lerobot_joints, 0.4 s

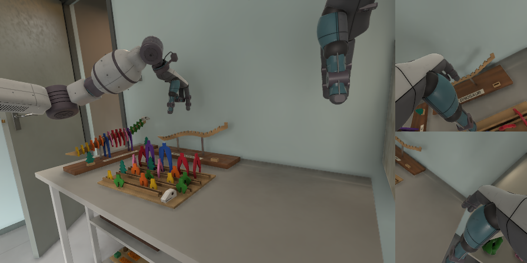R joints 44 139 -41 116 -32 21 155, 518 -620 326, 0 0 -100, 100 0 0, 119, tips 21 -14 152, 30 130 154, 6 130 155. L joints 107 17 -63 95 43 -98 62, 814 -82 279, 0 0 -100, -100 1 0, 75, tips 22 9 153, 22 -118 154, 8 -54 93. Torso joints 387. Base. Camera 90 -601 338, 84 51 -18, 51 -86 -6
{"right_j1.pos": 43.9, "right_j2.pos": 138.7, "right_j3.pos": -40.8, "right_j4.pos": 116.0, "right_j5.pos": -31.6, "right_j6.pos": 21.3, "right_j7.pos": 155.2, "right_grip.pos": 100, "right_thumb_x.pos": 21.3, "right_thumb_y.pos": -13.6, "right_thumb_z.pos": 151.9, "right_index_x.pos": 30.0, "right_index_y.pos": 129.6, "right_index_z.pos": 153.6, "right_middle_x.pos": 5.7, "right_middle_y.pos": 130.2, "right_middle_z.pos": 154.5, "left_j1.pos": 107.3, "left_j2.pos": 16.8, "left_j3.pos": -63.3, "left_j4.pos": 94.5, "left_j5.pos": 42.7, "left_j6.pos": -97.9, "left_j7.pos": 61.7, "left_grip.pos": 63, "left_thumb_x.pos": 21.8, "left_thumb_y.pos": 8.8, "left_thumb_z.pos": 153.1, "left_index_x.pos": 22.0, "left_index_y.pos": -117.8, "left_index_z.pos": 154.4, "left_middle_x.pos": 8.4, "left_middle_y.pos": -54.4, "left_middle_z.pos": 92.9, "t1.pos": 387.0, "forward.pos": 0.0, "left.pos": 0.0, "turn_left.pos": 0.0}

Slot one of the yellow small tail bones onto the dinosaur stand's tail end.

{"right_j1.pos": 43.9, "right_j2.pos": 138.7, "right_j3.pos": -40.9, "right_j4.pos": 116.0, "right_j5.pos": -31.6, "right_j6.pos": 21.3, "right_j7.pos": 155.2, "right_grip.pos": 100, "right_thumb_x.pos": 21.2, "right_thumb_y.pos": -13.5, "right_thumb_z.pos": 151.9, "right_index_x.pos": 30.0, "right_index_y.pos": 129.5, "right_index_z.pos": 153.6, "right_middle_x.pos": 5.7, "right_middle_y.pos": 130.2, "right_middle_z.pos": 154.5, "left_j1.pos": 105.0, "left_j2.pos": 22.8, "left_j3.pos": -61.2, "left_j4.pos": 102.0, "left_j5.pos": 47.8, "left_j6.pos": -93.4, "left_j7.pos": 52.0, "left_grip.pos": 42, "left_thumb_x.pos": 21.2, "left_thumb_y.pos": -8.1, "left_thumb_z.pos": 153.1, "left_index_x.pos": 21.4, "left_index_y.pos": -99.4, "left_index_z.pos": 154.3, "left_middle_x.pos": 8.4, "left_middle_y.pos": -54.2, "left_middle_z.pos": 93.5, "t1.pos": 386.9, "forward.pos": 0.0, "left.pos": 0.0, "turn_left.pos": 0.0}
